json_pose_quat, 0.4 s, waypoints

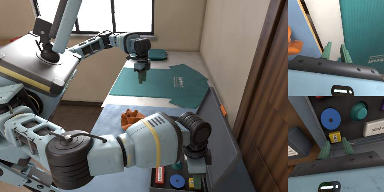R 655 -390 63, 17 -2 -99, 19 98 1, 39. L 527 253 110, -1 1 -100, 58 81 1, 29. Base. Camera 458 -780 603, 6 86 -50, 100 -8 0
{"right": {"position": [0.655, -0.390, 0.063], "rotation": [0.084, 0.095, 0.992, -0.002], "gripper": 0.039}, "left": {"position": [0.527, 0.253, 0.110], "rotation": [0.005, -0.305, -0.952, -0.006], "gripper": 0.029}, "base": [0.000, 0.000, 0.000]}

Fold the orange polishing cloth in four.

{"right": {"position": [0.604, -0.332, 0.084], "rotation": [0.060, 0.325, 0.944, -0.019], "gripper": 0.029}, "left": {"position": [0.495, 0.108, 0.100], "rotation": [0.001, -0.063, -0.998, -0.004]}}
